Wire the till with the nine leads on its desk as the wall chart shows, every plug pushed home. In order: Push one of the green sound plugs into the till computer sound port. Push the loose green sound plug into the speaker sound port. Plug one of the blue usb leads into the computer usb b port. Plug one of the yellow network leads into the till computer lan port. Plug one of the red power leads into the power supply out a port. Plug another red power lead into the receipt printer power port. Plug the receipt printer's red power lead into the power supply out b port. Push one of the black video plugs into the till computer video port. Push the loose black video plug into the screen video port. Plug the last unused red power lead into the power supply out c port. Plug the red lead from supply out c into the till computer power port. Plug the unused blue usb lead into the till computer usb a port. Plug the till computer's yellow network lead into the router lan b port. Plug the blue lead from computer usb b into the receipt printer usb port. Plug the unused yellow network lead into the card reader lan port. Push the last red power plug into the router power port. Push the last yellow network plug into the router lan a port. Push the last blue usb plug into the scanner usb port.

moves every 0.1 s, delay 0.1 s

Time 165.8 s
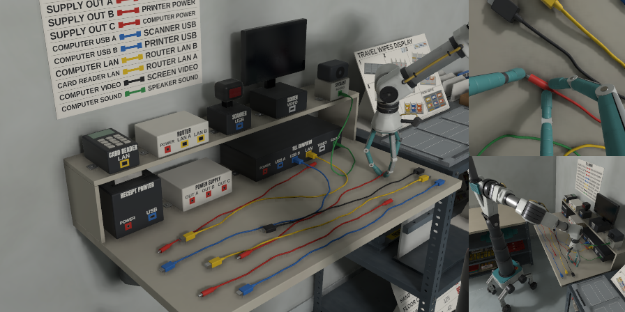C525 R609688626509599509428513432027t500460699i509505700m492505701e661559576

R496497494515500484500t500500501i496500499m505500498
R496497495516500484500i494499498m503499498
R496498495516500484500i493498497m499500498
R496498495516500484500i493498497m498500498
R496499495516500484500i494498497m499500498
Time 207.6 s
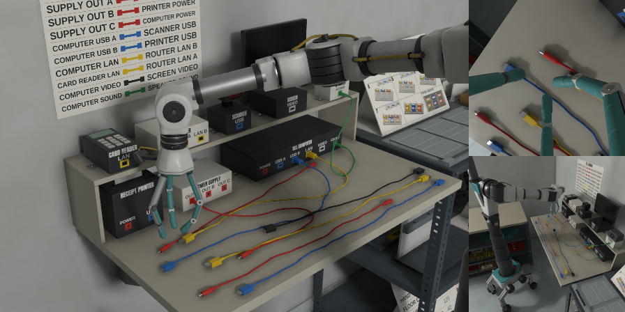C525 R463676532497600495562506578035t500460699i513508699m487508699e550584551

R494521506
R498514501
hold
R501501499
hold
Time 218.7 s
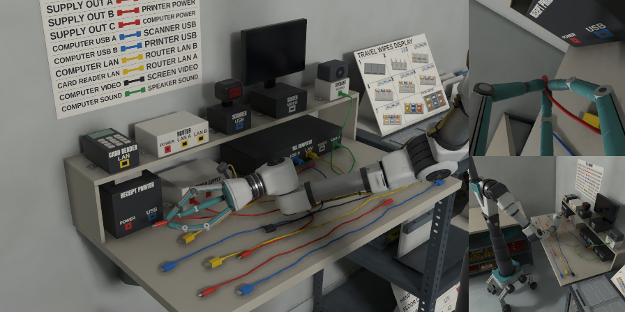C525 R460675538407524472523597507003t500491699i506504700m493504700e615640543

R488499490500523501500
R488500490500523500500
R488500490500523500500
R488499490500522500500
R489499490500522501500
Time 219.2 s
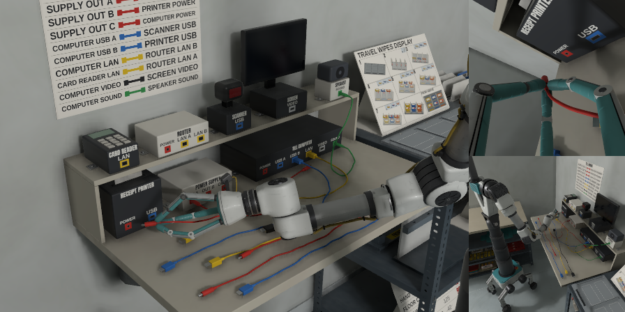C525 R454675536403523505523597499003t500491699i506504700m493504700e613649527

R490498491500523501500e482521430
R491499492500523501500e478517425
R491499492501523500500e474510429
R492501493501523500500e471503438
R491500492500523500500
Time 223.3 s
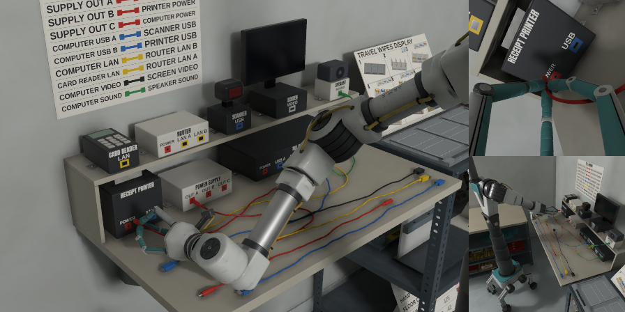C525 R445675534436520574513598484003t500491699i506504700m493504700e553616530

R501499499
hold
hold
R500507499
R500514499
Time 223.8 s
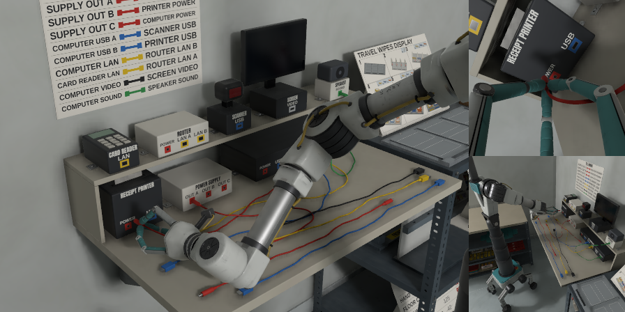C525 R445675534436521574514598484003t500491699i506504700m493504700e552614530

R500519499
R500517500500499499500
R500511499
R500505499
hold
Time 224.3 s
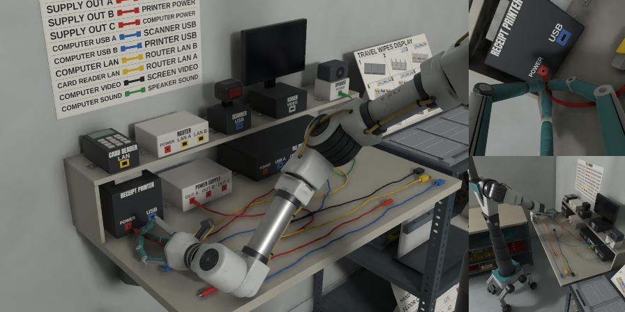C525 R445682534436522573515598484003t500491699i506504700m493504700e552617527

hold
hold
R499496503497501498500
R496492506495501496500
R494490508494502495500
R495491507494501495500
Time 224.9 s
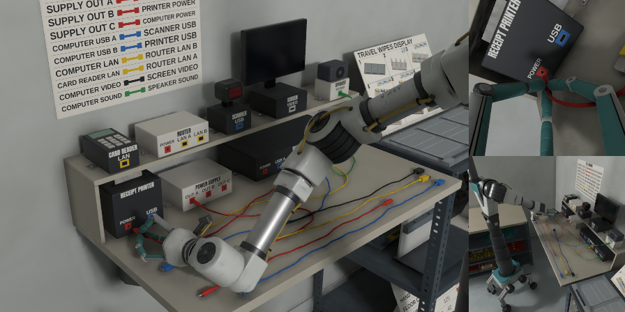C525 R444682536437527573517596480003t500491699i506504700m493504700e552616528

R495493507496501496500
R495497505
hold
R498499500
hold
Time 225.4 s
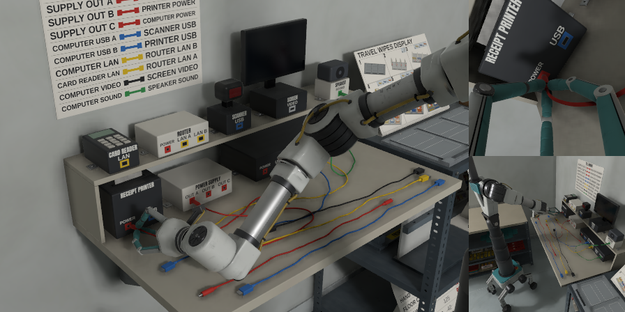C525 R442681538439533572521594475003t500491699i506504700m493504700e552613531

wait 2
R500499499
R499499500
R498500500
R498500500
R498500500
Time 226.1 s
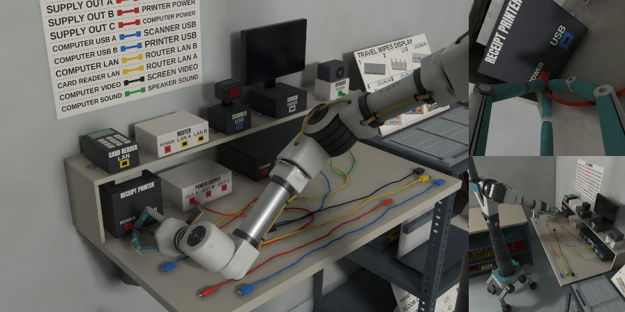C525 R441681539439533572521595475003t500491699i506504700m493504700e551613531

R498500500
R499502501
R499504501
R500506501503500503500e498505490
R500507500507500506500e498509483
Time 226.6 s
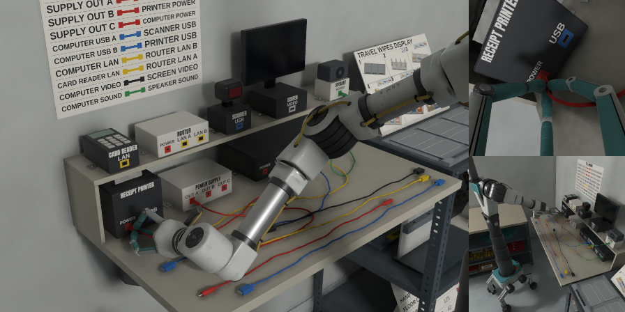C525 R440683540439532573521595476003t500492699i506504699m493504700e551614529

R501505500
R500502500504500503500t500499501i499498500m502499499
Rt500499502i499497500m503498498
Ri498496499m504497497
Ri497495498
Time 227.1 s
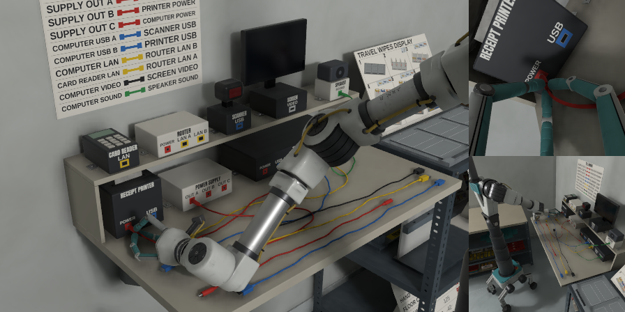C525 R441684540438524574516597482004t500491700i507504700m493504700e551616525

Rt500501500i495495498m505497497
Rt500505499i494496497m505497498
Rt500508498i490495496m510494496
Rt500511496i488495495m511494495
Rt500512495i488495495
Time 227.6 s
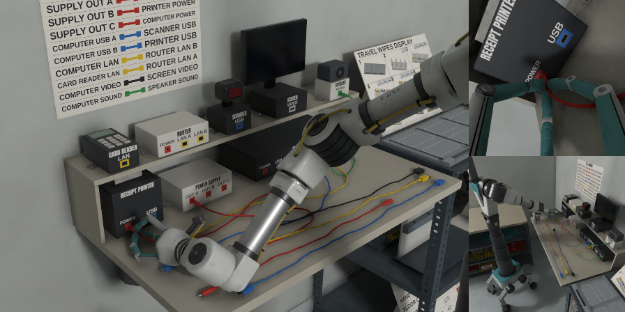C525 R441684540438524574516597482003t500491700i507503700m494504699e551616525

Rt500512495i488495495m510493495
Rm510491495
Rt500510497i489493495m509490495
hold
hold
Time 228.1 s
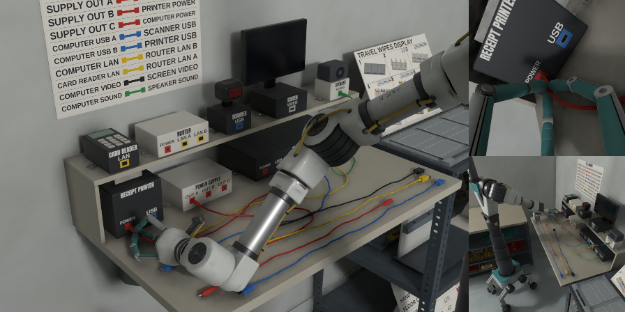C525 R440684540438524574516597482002t500493699i506505700m494505699e551616525

hold
R498499500t500501500i495495497m505495498
R497500502i493491495m509493497
R496500503i490489492m512490495
R496499505t500504500i487487491m515488494
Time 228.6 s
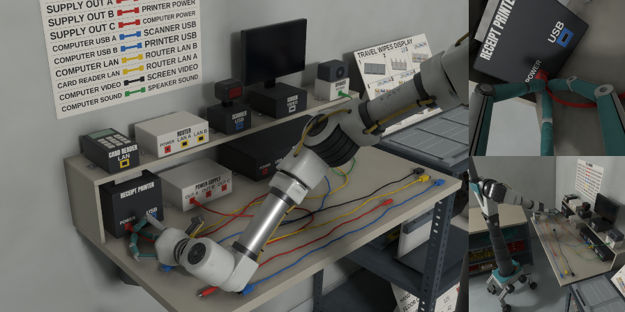C525 R440684540437524574516597482003t500491700i507503699m494504699e550617525

R496499507t500507500i483487490m516488492
R496499509t500511498i480489490m518488491
R496499511
R495500512
R495500512
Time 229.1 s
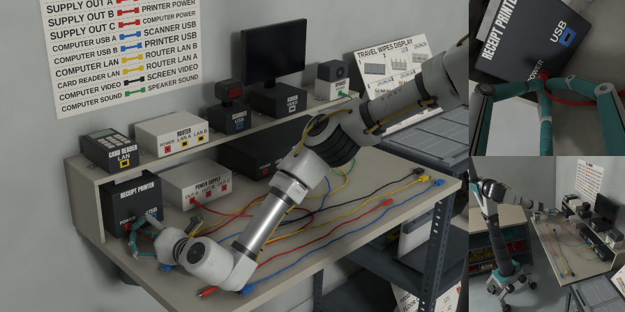C525 R439683540437524574516597482002t500490701i507501698m495502699e550616525

Rt500506498i494501500m503500498
Rt500509497i491501500m504499498
Rt500511496i488500499m506498496
Rt500509498i484494497m510492495
Rt500506499i482487493m514487493
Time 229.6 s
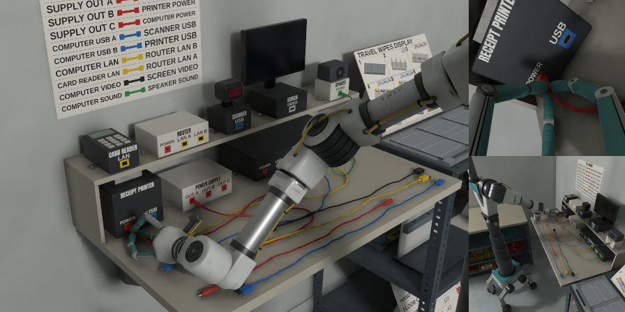C525 R439684542437524574516597482003t500496698i505508701m493507699e550616525

Rt500503501i481482489m517481492
R499499504
R500499502t500499500i498495497m505497499
R500499500t500501499i496494494m509498497
R501499499t500503498i495492493m513497495
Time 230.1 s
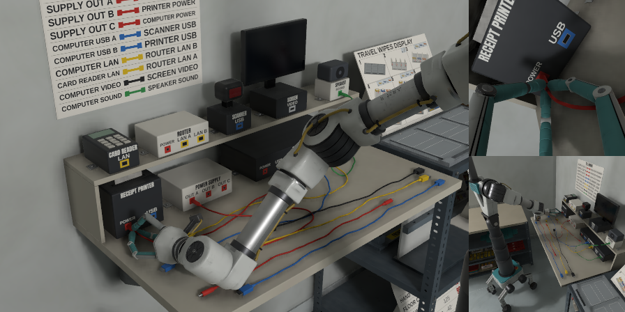C525 R439684541437524574516597482003t500492700i506505699m493504700e550616525

R501500498t500505499i492490492m516494493
Rt500506499i487489493m519492491
Rt500509499i483490494m522490490
Rt500511499i481493496m524489489
hold
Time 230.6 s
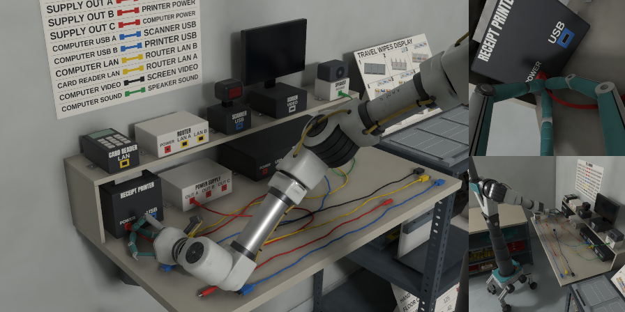C525 R439684541438524574516597482002t500492701i507500698m494504699e550617524

Rt500485500i509505500m493504500
Rt500489498i511506497m488506499
Rt500491496i511506497m487506498
Rt500486498i507505499m491504500
Rt500481500i499502502m500500501
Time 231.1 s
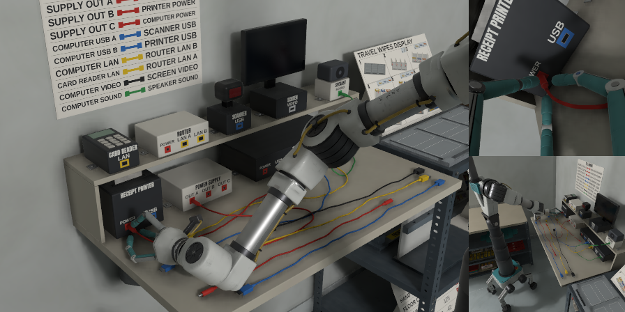C525 R439685541438524574516597482025t500481698i517506696m483509698e550617524

Rt500480502i496501503m504498502
Rt500490501m505498501
Ri497500501
hold
hold
R506489493
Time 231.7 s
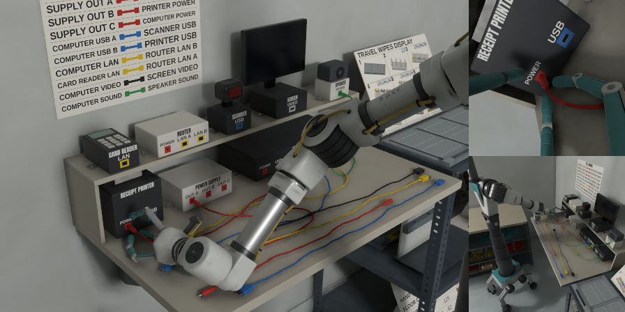C525 R439684541438524574516597482035t500459700i514508699m487508699e550617524

R512480486
R523472477499501500500
R534472475498503499500
R547477492493510495500e511492528
R555482516488517492500e517491534
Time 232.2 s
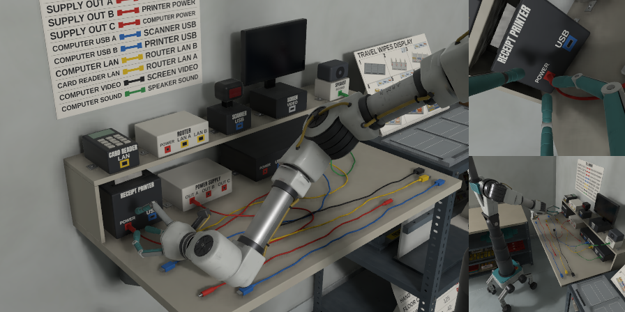C525 R446677535438526574517597480035t500459700i513508699m487508699e552614531

R559486537484523490500e523490539
R559489546482525489500e527491540
R558491549480525490500
R558491550479525491500
R558491551479525493500
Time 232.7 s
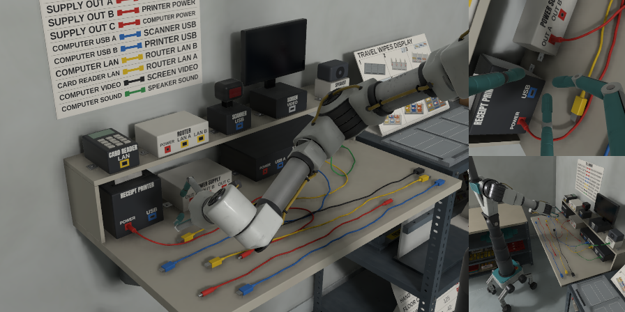C525 R475673551471554579518584449035t500459700i513508699m487508699e566609552

R558491551479525495500
R558491551479525497500
R559491552479525498500e550482538
R559491552478525500500
R560491553478524501500
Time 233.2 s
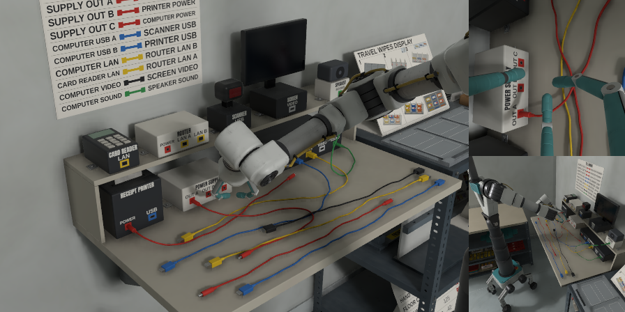C525 R500672571498577564500564423035t500459700i513508699m487508699e583605565

R561492553478524503500
R560491552479524505500
R556492548481522506500
R550493543483520506500
R539494533487516505500
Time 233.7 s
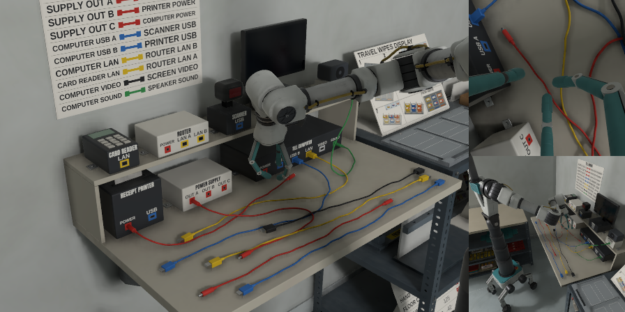C525 R530670594511595530464533412035t500459700i513508699m487508699e615591580

R529495524491512503500
R516496513495506502500
hold
R502498500
hold
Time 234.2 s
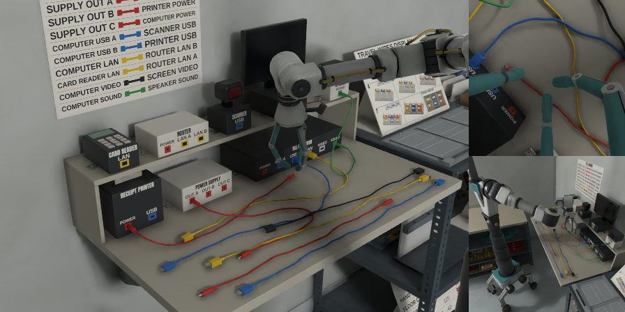C525 R540669602510598518452521415035t500459700i513508699m487508699e623586581

hold
hold
hold
R503504509497503502500
R505510521493507504500
R506516536491509508500
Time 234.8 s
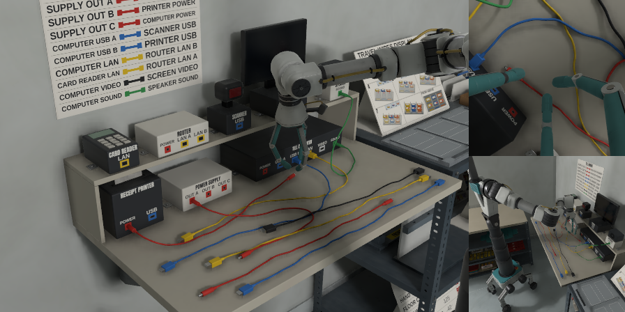C525 R540670603510598516450519416035t500459700i513508699m487508699e624586581

R504518542492510511500
R499518538496507512500
R494516529500504510500
R494517516502502507500
R496517507
